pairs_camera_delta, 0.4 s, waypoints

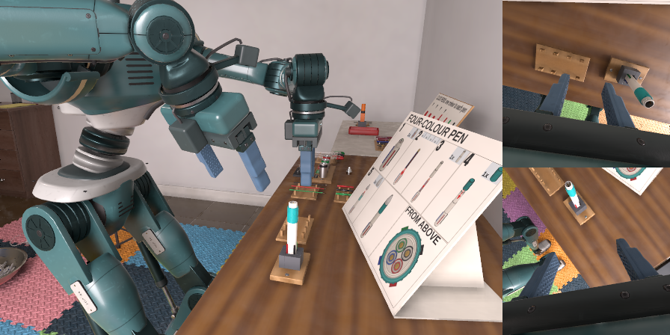R -21 8 485, 35 72 60, 74 18 -65, 80. L 117 16 726, 4 95 31, -26 31 -91, 46. Base. Camera 377, -1 -96 -28

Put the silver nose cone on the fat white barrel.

R: position x=+0 y=+0 z=+0 rotation rx=-0.1 ry=+0.0 rz=+0.0 | L: position x=+53 y=-40 z=+125 rotation rx=+0.5 ry=-6.9 rz=-4.3
